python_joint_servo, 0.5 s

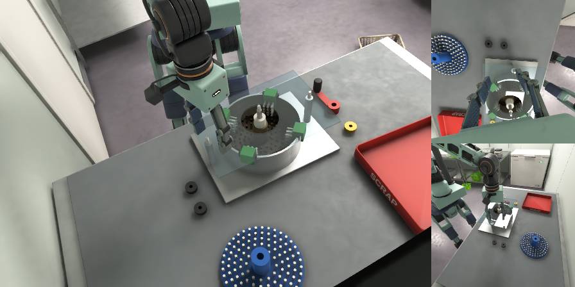R joints 24 39 41 88 -28 63 -104, 575 34 1024, 1 0 -100, -80 -60 -1, 68. Torso joints 394. Base. Camera 1020 76 1578, -60 -5 -80, 11 98 -14
arm.servo_j([0.417, 0.682, 0.715, 1.528, -0.486, 1.105, -1.813])
arm.gripper.move(0.068)
torso.move(0.394)
base.move(0.000, 0.000, 0.000)

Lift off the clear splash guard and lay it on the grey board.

arm.servo_j([0.383, 0.399, 0.757, 1.876, -0.322, 0.993, -1.450])
